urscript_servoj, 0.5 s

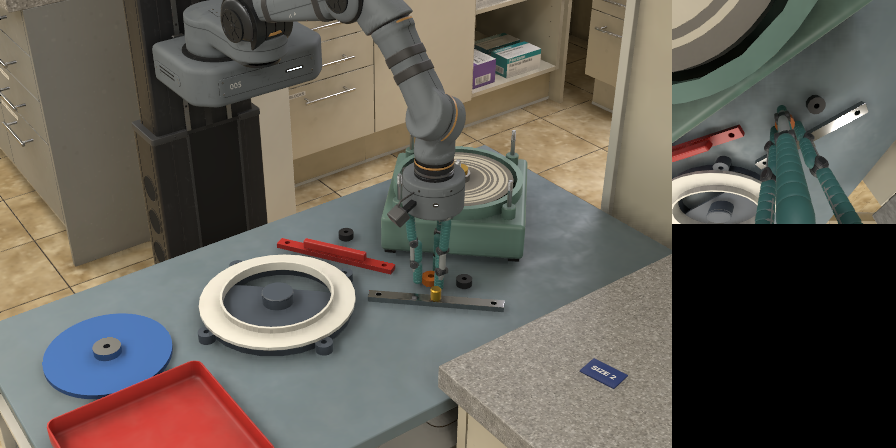R joints 0 -9 60 82 -12 44 -148, 647 68 18, 0 0 -100, 56 83 0, 29. Torso joints 805. Base. Camera 1741 -803 993, -72 45 -53, 55 84 -3
servoj([-0.0052, -0.1527, 1.0477, 1.4343, -0.2048, 0.7694, -2.5863])
rq_move(197)
set_torso([0.805])
set_base([0.000, 0.000, 0.0000])

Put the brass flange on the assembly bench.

servoj([-0.0049, -0.1538, 1.0516, 1.4375, -0.2002, 0.7628, -2.5861])
rq_move(173)
